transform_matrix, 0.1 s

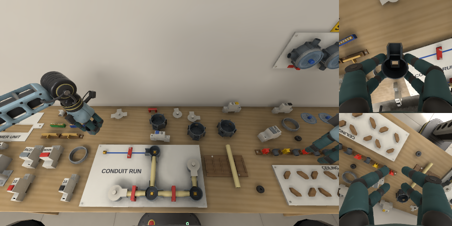R 299 -443 1072, 0 1 -100, -48 87 1, 22, tips 18 -19 131, 19 19 131, -19 19 131, -19 -19 131. L 445 315 976, 1 0 -100, -34 -94 -1, 31, tips 19 22 130, 19 -25 131, -19 -24 131, -19 22 130. Base. Head 0 52. Camera 127 -1 1477, 61 0 -79, 0 -100 0
right matrix: -0.875 -0.484 0.001 0.299 -0.484 0.875 0.007 -0.443 -0.004 0.006 -1.000 1.072; gripper: 0.022; thumb: 0.018 -0.019 0.131; index: 0.019 0.019 0.131; middle: -0.019 0.019 0.131; ring: -0.019 -0.019 0.131
left matrix: 0.941 -0.337 0.009 0.445 -0.337 -0.941 0.002 0.315 0.007 -0.005 -1.000 0.976; gripper: 0.031; thumb: 0.019 0.022 0.130; index: 0.019 -0.025 0.131; middle: -0.019 -0.024 0.131; ring: -0.019 0.022 0.130
base: 0.000 0.000 0.000
head: -0.001 0.909

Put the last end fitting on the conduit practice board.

right gripper: 0.021
left matrix: 0.666 -0.746 -0.001 0.426 -0.746 -0.666 0.000 0.306 -0.001 0.000 -1.000 0.973; gripper: 0.017; thumb: 0.018 0.007 0.125; index: 0.019 0.000 0.122; middle: -0.019 0.000 0.121; ring: -0.019 0.001 0.122
